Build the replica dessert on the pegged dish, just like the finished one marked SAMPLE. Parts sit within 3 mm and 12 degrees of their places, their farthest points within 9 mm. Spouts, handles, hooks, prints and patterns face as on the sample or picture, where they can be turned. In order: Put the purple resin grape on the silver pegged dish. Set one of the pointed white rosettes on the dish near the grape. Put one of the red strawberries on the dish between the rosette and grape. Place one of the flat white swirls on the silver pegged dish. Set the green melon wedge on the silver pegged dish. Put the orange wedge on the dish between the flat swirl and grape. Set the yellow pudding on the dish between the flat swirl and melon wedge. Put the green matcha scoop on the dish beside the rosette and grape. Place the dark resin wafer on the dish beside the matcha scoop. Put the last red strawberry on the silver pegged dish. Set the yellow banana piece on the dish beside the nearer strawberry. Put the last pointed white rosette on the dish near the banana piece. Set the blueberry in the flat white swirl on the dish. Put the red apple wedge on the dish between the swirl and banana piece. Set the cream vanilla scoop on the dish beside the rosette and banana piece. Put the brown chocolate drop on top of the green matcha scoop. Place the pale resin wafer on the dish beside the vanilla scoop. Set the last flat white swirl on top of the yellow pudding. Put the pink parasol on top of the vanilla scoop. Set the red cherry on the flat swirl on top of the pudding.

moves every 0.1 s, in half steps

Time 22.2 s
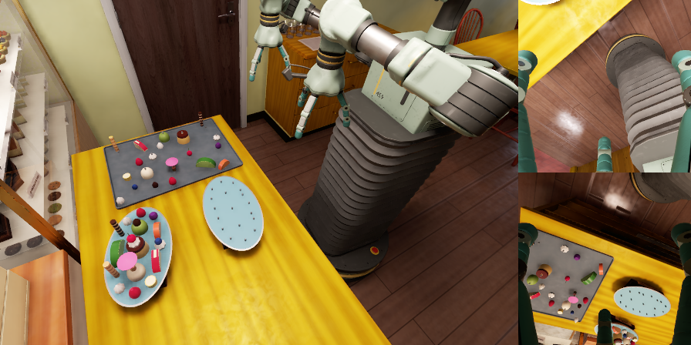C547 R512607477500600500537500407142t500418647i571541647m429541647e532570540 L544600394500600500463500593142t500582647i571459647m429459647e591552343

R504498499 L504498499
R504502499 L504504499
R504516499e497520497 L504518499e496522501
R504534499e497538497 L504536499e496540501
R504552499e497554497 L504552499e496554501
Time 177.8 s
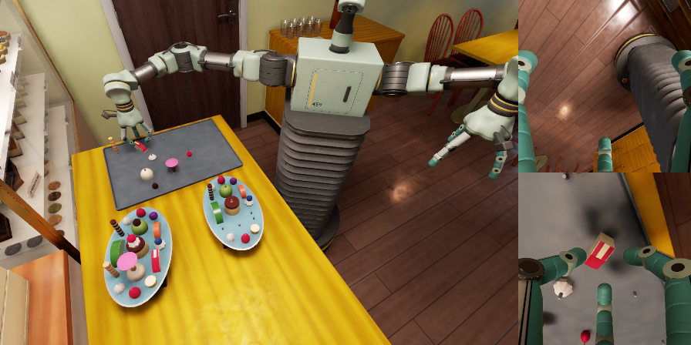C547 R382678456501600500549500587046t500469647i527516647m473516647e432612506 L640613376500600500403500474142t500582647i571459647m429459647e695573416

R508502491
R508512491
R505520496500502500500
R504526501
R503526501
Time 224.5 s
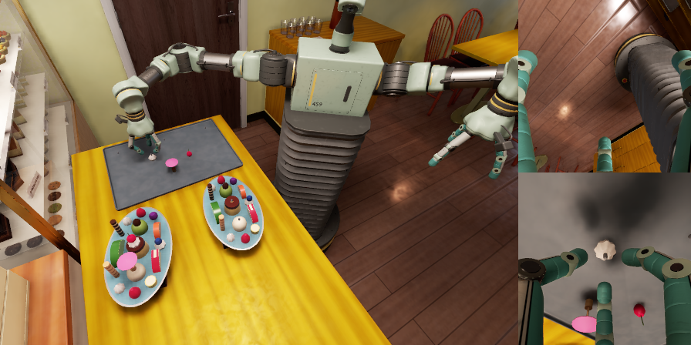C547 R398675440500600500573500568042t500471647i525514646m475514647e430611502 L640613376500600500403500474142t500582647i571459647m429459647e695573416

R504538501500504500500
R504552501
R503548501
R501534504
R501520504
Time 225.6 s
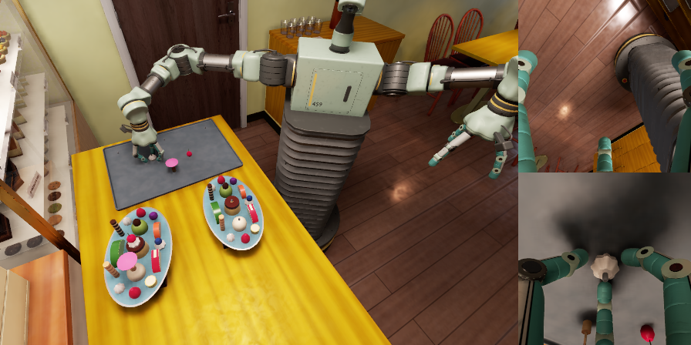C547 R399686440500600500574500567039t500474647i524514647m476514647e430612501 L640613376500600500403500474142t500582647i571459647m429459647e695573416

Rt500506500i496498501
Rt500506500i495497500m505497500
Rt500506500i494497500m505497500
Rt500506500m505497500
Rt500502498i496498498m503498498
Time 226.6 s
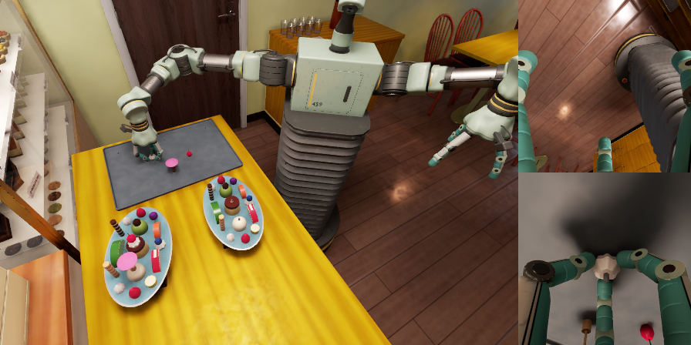C547 R399685439500600500574500567027t500480646i520511646m482510646e430612501 L640613376500600500403500474142t500582647i571459647m429459647e695573416

R514432491
R536414475
R564416453
R586432435
R600448426500498500500
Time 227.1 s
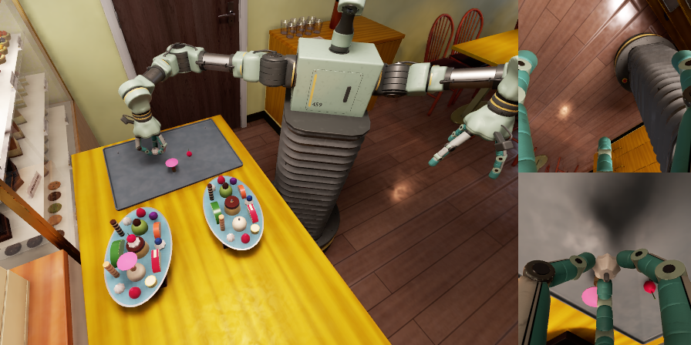C547 R410669431500600500574500567027t500480646i520511647m482511646e430610500 L640613376500600500403500474142t500582647i571459647m429459647e695573416

R603456423
R605458422500498500500
R605458422500498500500
R606460420
R606462420500498500500
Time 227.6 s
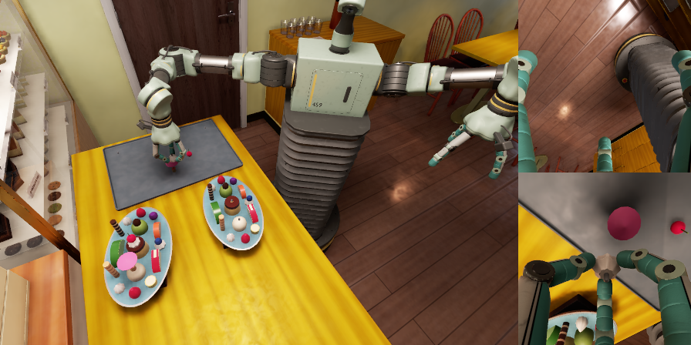C547 R430661415499600500573501568027t500480646i520511647m482511646e427607485 L640613376500600500403500474142t500582647i571459647m429459647e695573416

R606464420499498498500
R605464422499496498500e502472394 Le499500498
R605464422
R604462421
R607464422500498500500
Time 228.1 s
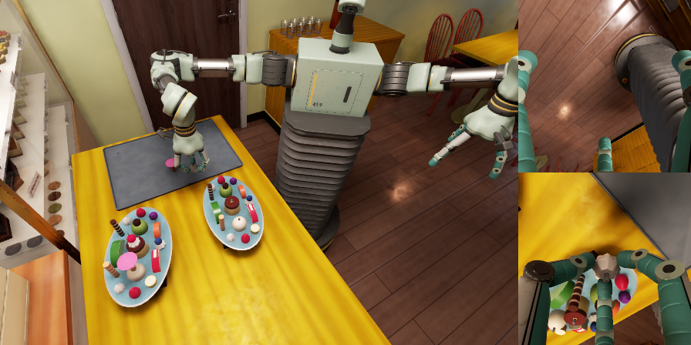C547 R456653395499600500572501570027t500480646i520511647m482511646e428601462 L640613376500600500403500474142t500582647i571459647m429459647e695573416

R607466422
R606468420
R606470420499498498500
R605480422
R600496426
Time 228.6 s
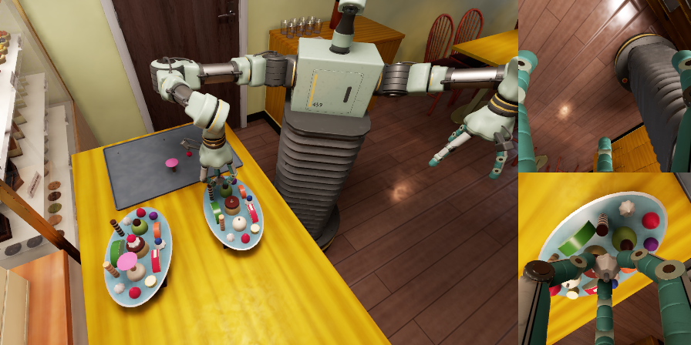C547 R479648377500600500571500571027t500480646i520511647m482511646e437596436 L641613375500600500403500474142t500582647i571459647m429459647e695573416

R578522442498498501500
R545546466
R517550488
R503532501
hold
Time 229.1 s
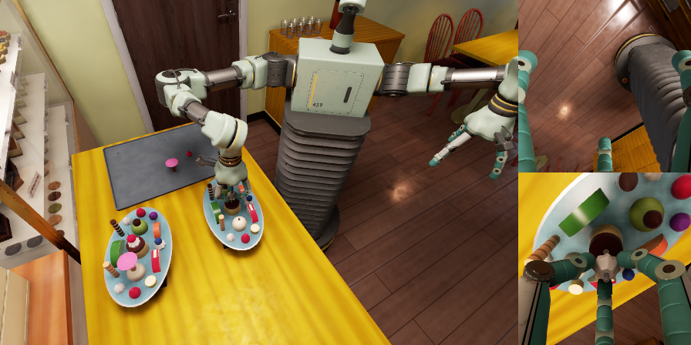C547 R487656371499600500570501571027t500480646i520511647m482511646e443599425 L641613376500600500403500474142t500582647i571459647m429459647e695573416

R499500504
hold
hold
hold
R499498503
R497498503
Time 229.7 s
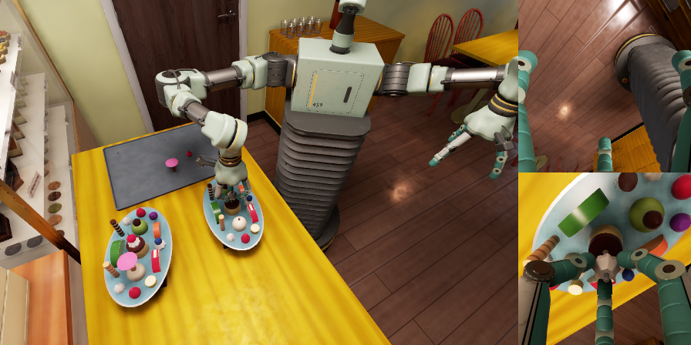C547 R487656371500600500570501571027t500480646i520511647m482511646e442600425 L641613375500600500403500474142t500582647i571459647m429459647e695573416

R497498503
hold
hold
R499506503500504500500
R498514501500508500500
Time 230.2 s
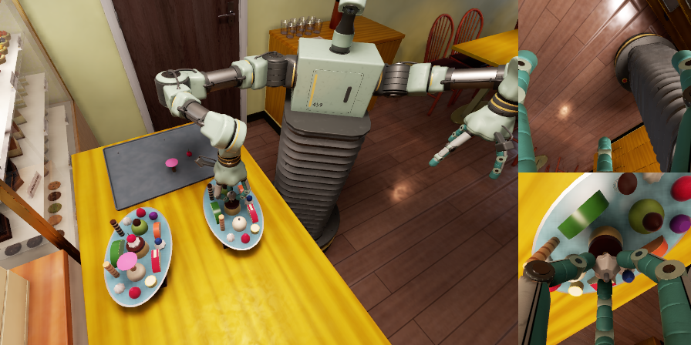C547 R487656371500600500571500570027t500480646i520511647m482511646e442600426 L641613376500600500403500474142t500582647i571459647m429459647e695573416

R498520501m508494496
R500520500
R501520502
R501518504
R501516502
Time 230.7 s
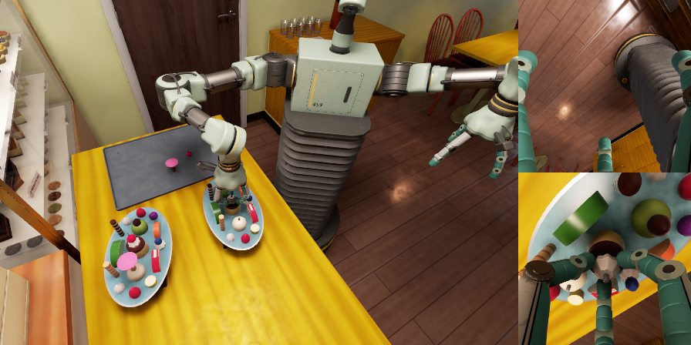C547 R487661371500600500573501569027t500480646i520511647m482510646e442602425 L641613376500600500403500474142t500582647i571459647m429459647e695573416

R499518503
R499514503
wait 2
Ri492495497
hold
Rt500506498i494496498m507496498
R499502503t500502499i498499499m502499499
R499498503t500499500i501500500m499500500
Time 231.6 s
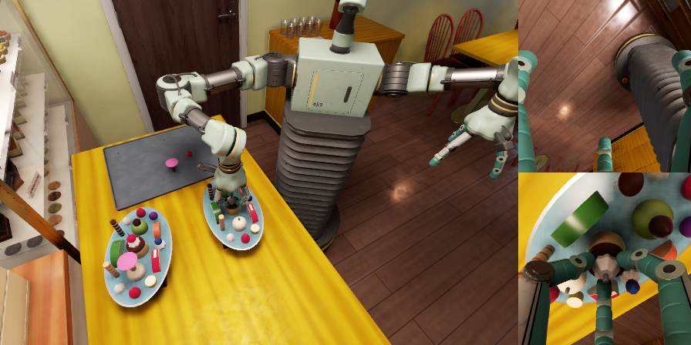C547 R487662371500600500573500569027t500480647i520511646m481510646e442603425 L641613376500600500403500474142t500582647i571459647m429459647e695573416

R499496503t500498500i502501500m498501500
R501490502t500497500i503502500m497501500
R499470503t500496500i503502500m496502500
R496446506t500494500i504502500m496503500
R474428523500496500500i501501500
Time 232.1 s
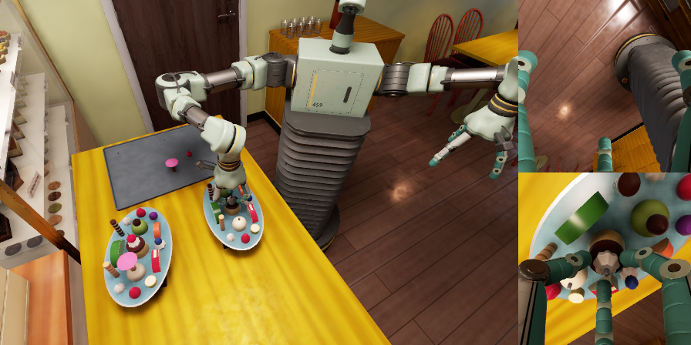C547 R487660371500600500573500569035t500476647i524514646m478512646e442601426 L641613375500600500403500474142t500582647i571459647m429459647e695573416

R450428546500490500500
R424448568500486500500
R407472582499482498500
R397494588502482499500
R395506590502480499500
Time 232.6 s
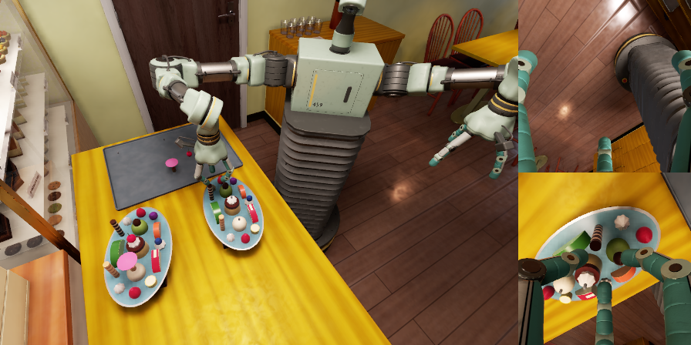C547 R470648385500600499565500576041t500472647i524514646m476514646e433597444 L641613376500600500403500474142t500582647i571459647m429459647e695573416

R399516589502480499500
R401522588500480500500
R401526588500482500500
R400528586501482502500
R402532586501482502500
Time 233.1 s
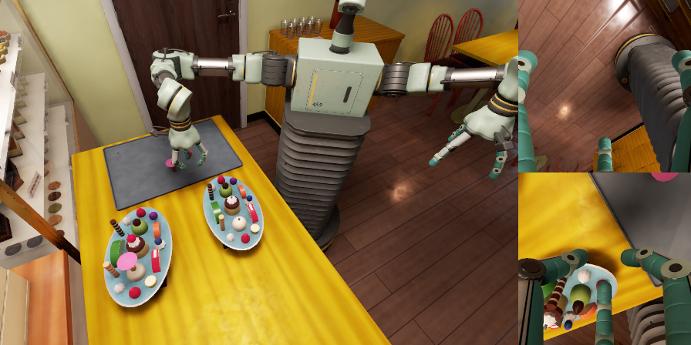C547 R448654404501600500554500584041t500472647i524514646m476514646e427603471 L640613376500600500403500474142t500582647i571459647m429459647e695573416

R404540583501482502500
R405550583500482500500
R410554579500482500500
R431558563500486500500e510522562
R453554543501490502500e508518535
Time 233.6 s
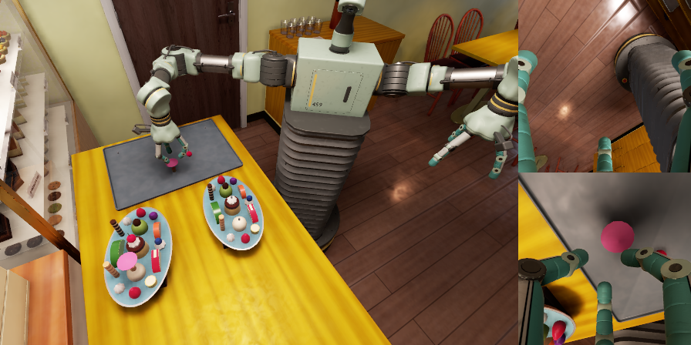C547 R427665421501600500542500591041t500472647i524514646m476514646e428609491 L640613376500600500403500474142t500582647i571459647m429459647e695573416

R478538522
hold
hold
hold
hold
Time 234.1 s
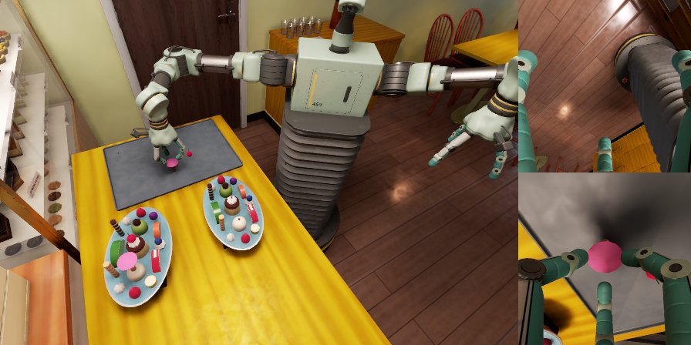C547 R424670424500600500540500592041t500472647i524514646m476514646e428611494 L640613375500600500403500474142t500582647i571459647m429459647e695573416

hold
hold
R503496501
R504496501
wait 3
R501502502t500496500i504502500m496502500
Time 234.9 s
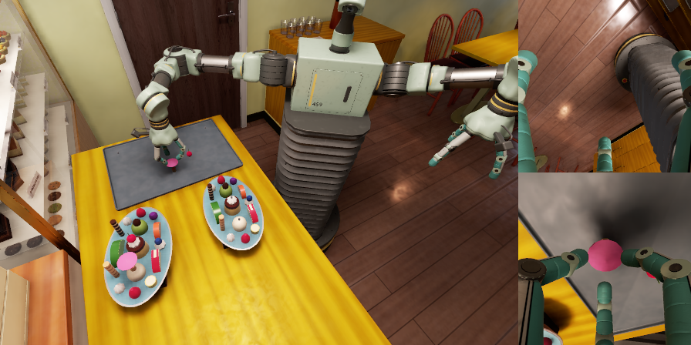C547 R425670423500600500540500592041t500472647i524514646m476514646e428610494 L640613376500600500403500474142t500582647i571459647m429459647e695573416

R499508504t500491500i508505500m492505500
R499520504
R501532504
R503546501
R503552501i501500500
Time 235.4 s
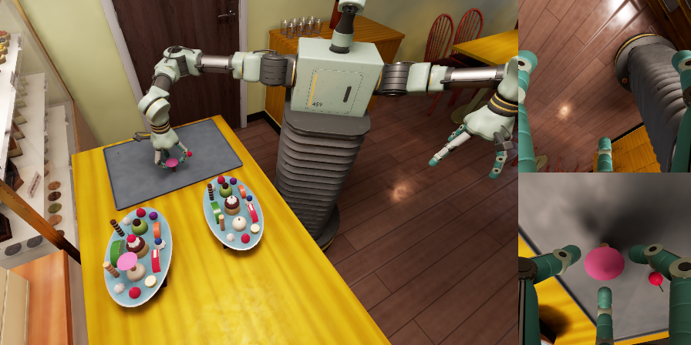C547 R424675424500600500540500592058t500463647i532519646m468519646e428611494 L640613376500600500403500474142t500582647i571459647m429459647e695573416

R501548502
R501540502
R501528502
R503516501
R503506501
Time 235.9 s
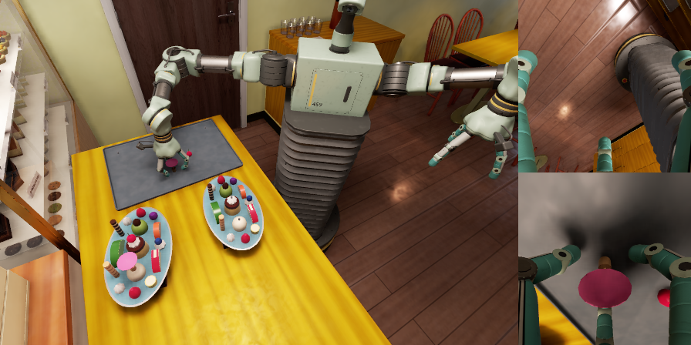C547 R424685424500600500540500592059t500463647i532519646m468519646e428611492 L640613376500600500403500474142t500582647i571459647m429459647e695573416

hold
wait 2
Rt500505500i496498500m504498500
hold
Rt500505500m504498500
Rt500505500i496498500m504498500
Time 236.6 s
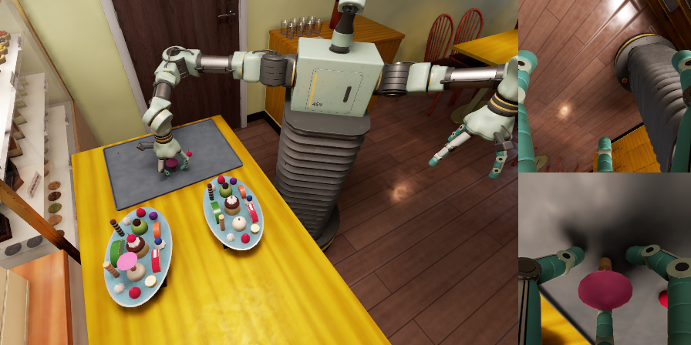C547 R424685424500600500540500592051t500468647i529517646m471517646e428611492 L640613376500600500403500474142t500582647i571459647m429459647e695573416

Rt500505500i496498500m504498500
Rt500505500i496498500m504498500
Rt500505500i496498500m504498500
Rt500505500i496498500m503498500
Rt500505500i497498500m503498500
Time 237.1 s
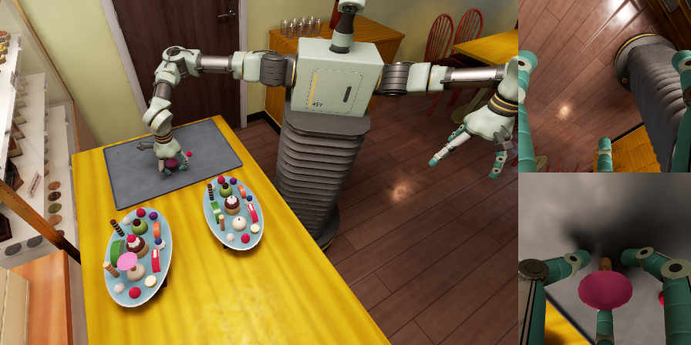C547 R424685424500600500540500592038t500475647i524514646m476514646e428611492 L640613376500600500403500474142t500582647i571459647m429459647e695573416

Rt500505500i497498500m503498500
Rt500505500i497498500m503498500
Rt500505500i497498500m503498500
Rt500505500i496498500m504498500
Rt500505500i496498500m504498500
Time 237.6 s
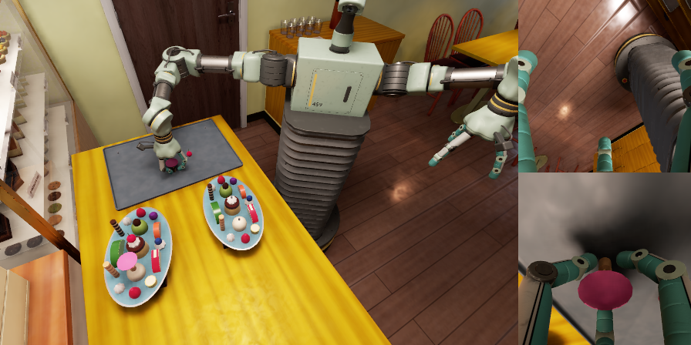C547 R424685424500600500540500592026t500483647i519511646m480512646e428611492 L640613376500600500403500474142t500582647i571459647m429459647e695573416

Rt500505500i496498500m504498500
Rt500505500i496498500m504498500
Rt500505500i496498500m504497500
Rt500505500i496497500m504497500
Rt500505500i496497500m504497500
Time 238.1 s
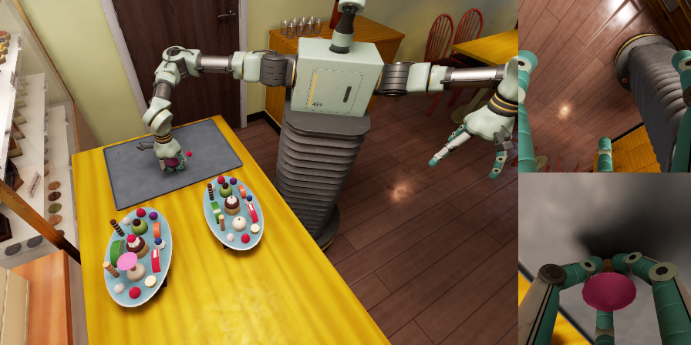C547 R424685424500600500540500592013t500490647i514509647m486508647e428611492 L640613376500600500403500474142t500582647i571459647m429459647e695573416

Rt500502500i500499500m500499500
Rt500503498i496497498m504497498
Rt500506496i491495495m509495495
R503484501t500507496m510495495
R504460501i490495495m510495495
